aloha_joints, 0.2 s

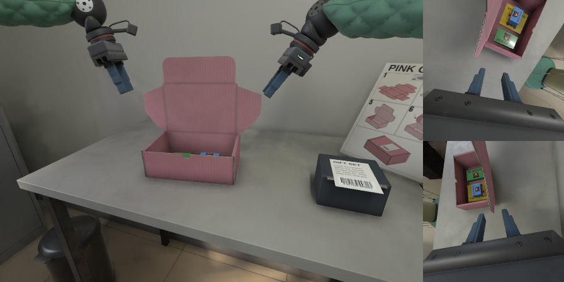R joints 83 47 -82 89 115 -74 -60, 856 -191 208, -8 57 -82, 99 13 -1, 35. L joints 96 53 -96 107 102 -72 -22, 766 203 224, 4 -31 -95, -97 -25 4, 35. Torso joints 658. Base. Camera 225 -213 321, 88 27 -39, 28 -96 -3
[1.678, 0.917, -1.669, 1.869, 1.780, -1.258, -0.392, 0.32, 1.448, 0.819, -1.431, 1.548, 2.008, -1.287, -1.047, 0.32, 0.658, 0.000, 0.000, 0.000]

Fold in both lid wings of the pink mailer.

[1.666, 0.866, -1.642, 1.750, 1.846, -1.276, -0.655, 0.32, 1.449, 0.820, -1.430, 1.551, 2.009, -1.288, -1.045, 0.32, 0.657, 0.000, 0.000, 0.001]
